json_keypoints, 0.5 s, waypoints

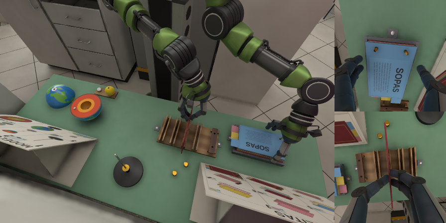R 355 339 120, 26 2 -97, 17 -98 3, 0, tips 0 -8 144, 12 6 146, -12 6 146. L 285 650 51, 1 -4 -100, 98 18 0, 119, tips 0 69 146, 12 -67 147, -12 -67 147. Base. Camera 684 419 653, -49 -26 -83, -45 89 -1
{"right": {"points": [324.1, 336.8, 236.0, 353.3, 348.5, 119.8, 356.8, 328.8, 120.4], "thumb": [0.0, -8.4, 143.8], "index": [11.5, 6.0, 145.7], "middle": [-11.5, 5.6, 146.1]}, "left": {"points": [284.8, 654.9, 171.2, 353.5, 662.2, 51.1, 217.3, 636.8, 51.5], "thumb": [0.0, 68.5, 145.8], "index": [11.5, -67.1, 146.5], "middle": [-11.5, -67.1, 147.0]}, "base": [0.0, 0.0, 0.000]}

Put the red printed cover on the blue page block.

{"right": {"points": [375.1, 301.4, 378.2, 373.1, 335.3, 262.6, 379.9, 316.9, 258.8], "thumb": [0.0, 11.2, 133.1], "index": [11.5, -7.9, 138.7], "middle": [-11.5, -10.5, 138.5]}, "left": {"points": [302.3, 589.3, 280.2, 406.2, 547.5, 195.6, 268.9, 557.3, 147.6], "thumb": [0.0, 72.0, 145.7], "index": [11.5, -71.1, 146.5], "middle": [-11.5, -71.1, 147.0]}, "base": [0.1, -0.1, 0.000]}
